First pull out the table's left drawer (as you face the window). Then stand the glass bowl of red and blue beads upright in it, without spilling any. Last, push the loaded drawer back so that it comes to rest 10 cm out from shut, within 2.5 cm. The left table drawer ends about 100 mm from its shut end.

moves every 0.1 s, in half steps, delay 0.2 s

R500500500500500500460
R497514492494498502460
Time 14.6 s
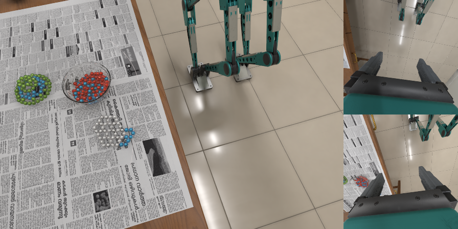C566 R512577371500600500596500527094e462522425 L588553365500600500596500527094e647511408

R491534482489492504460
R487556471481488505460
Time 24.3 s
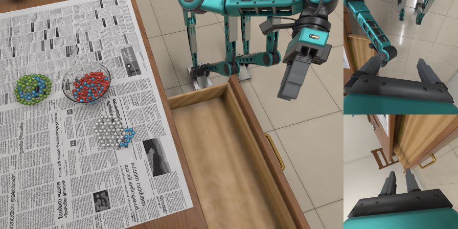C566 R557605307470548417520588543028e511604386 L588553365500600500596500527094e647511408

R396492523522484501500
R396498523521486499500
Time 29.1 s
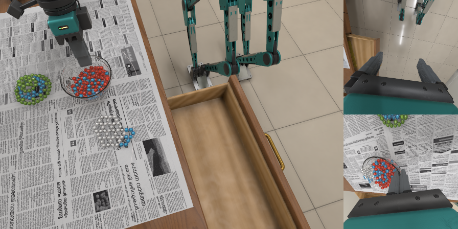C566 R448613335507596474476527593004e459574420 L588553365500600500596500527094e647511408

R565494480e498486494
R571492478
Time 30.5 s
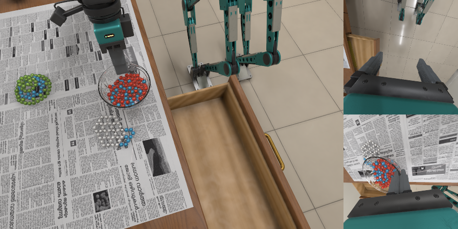C566 R471612328507596474476527593004e459567415 L588553365500600500596500527094e647511408

R567500480e517526470
R566496478
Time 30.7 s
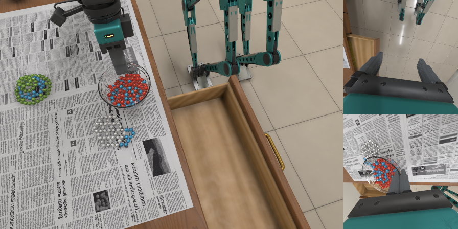C566 R474612328507596474476527593004e459567414 L588553365500600500596500527094e647511408

R536498489497498499500
hold
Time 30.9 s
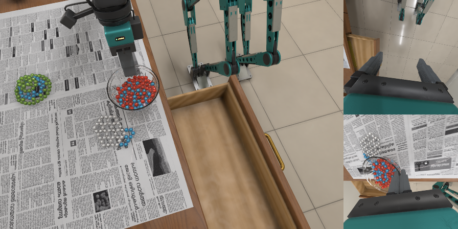C566 R480612326507596474476527593004e462571410 L588554365500600500596500527094e647511408

R500498500
hold
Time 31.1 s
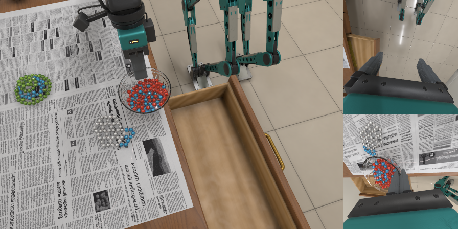C566 R483612325507596473475528593004e462572410 L588553365500600500596500527094e647511408

hold
R545498488
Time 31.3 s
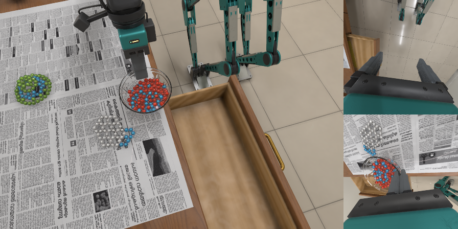C566 R483612325507596473475528593004e462572410 L588553365500600500596500527094e647511408

R583498476
R563496479
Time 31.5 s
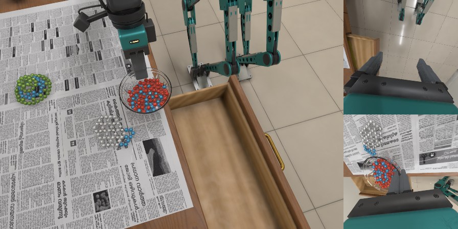C566 R484612324507596473475528593004e464574408 L588553365500600500596500527094e647511408

hold
hold
